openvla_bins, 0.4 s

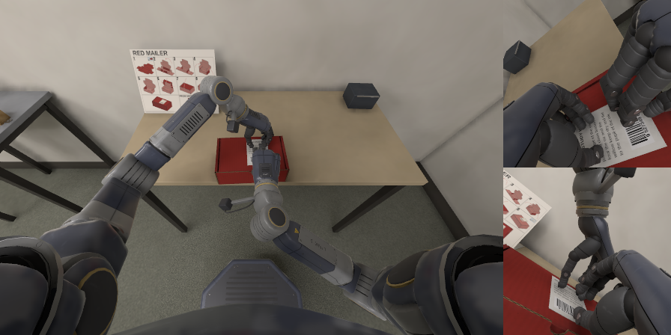R 22 -29 573, 0 -19 98, -1 -98 -19, 15, tips 15 32 124, 24 62 126, 7 62 125, -10 40 66, -22 39 60. L 23 -84 627, -1 57 82, -98 14 -11, 30, tips 15 -24 125, 20 -69 125, 4 -68 125, -13 -70 122, -28 -72 109. Base. Head 0 55. Camera 1320, 0 -57 -82

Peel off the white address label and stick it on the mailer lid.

124 150 112 112 126 125 41 128 128 128 128 128 128 128 128 128 128 128 128 128 128 128 128 125 119 129 127 124 93 128 128 128 129 128 128 128 127 128 128 128 128 128 128 128 128 128 128 128 128
